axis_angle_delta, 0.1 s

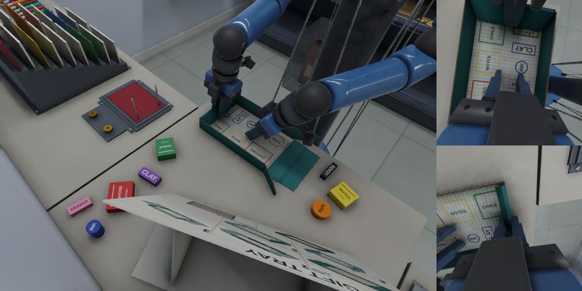R 359 -195 829, 0 -8 -100, -5 -100 8, 17. L 357 -64 819, -3 -51 -86, -100 9 -2, 34. Base. Camera 818 134 1384, -50 -35 -79, -62 79 4

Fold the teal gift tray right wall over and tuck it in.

right position: -0.1 -0.5 -1.0; rotation: -1.00 -0.01 0.00 1.5; gripper: 2.7
left position: 0.2 -0.1 -0.2; rotation: 0.78 0.62 0.09 0.3; gripper: 3.4
base: 0.0 0.0 0.0
